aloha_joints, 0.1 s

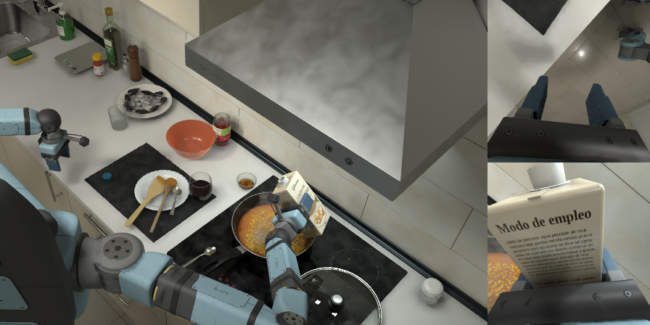R joints 89 117 -114 115 -50 -33 -90, 401 -755 1106, 91 -41 -1, -29 -66 69, 61. L joints 95 18 -102 90 -85 79 148, 599 29 1055, 0 0 -100, -97 22 0, 58. Torso joints 357. Camera -665 -517 2329, 71 -4 -70, -1 -100 5
[1.652, 0.315, -1.784, 1.576, -1.492, 1.381, 2.591, 0.61, 1.549, 2.040, -1.994, 2.016, -0.871, -0.576, -1.566, 0.65, 0.357]

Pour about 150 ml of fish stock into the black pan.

[1.650, 0.316, -1.785, 1.576, -1.493, 1.379, 2.589, 0.61, 1.581, 2.012, -1.969, 2.086, -0.758, -0.573, -1.557, 0.54, 0.358]
